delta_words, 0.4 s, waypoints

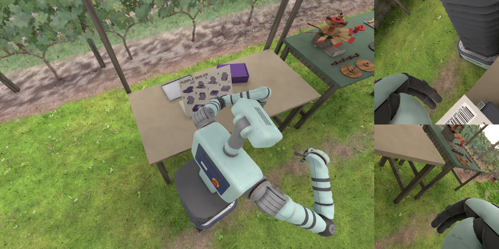R 636 992 381, 0 100 0, 68 0 73, 44, tips 13 11 105, 17 67 105, 4 68 105. L 440 1063 740, -14 91 40, -30 -42 86, 44, tips 12 -11 105, 18 -67 105, 4 -67 105. Base. Camera 1964, -3 85 53, 100 3 0

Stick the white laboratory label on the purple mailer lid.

R right 0 tipaway 0 open 1t500500500i501500500m500501500 L left 1 down 39 away 2 tipaway 0 open 1t500500500i500500500m500500500 B500500500
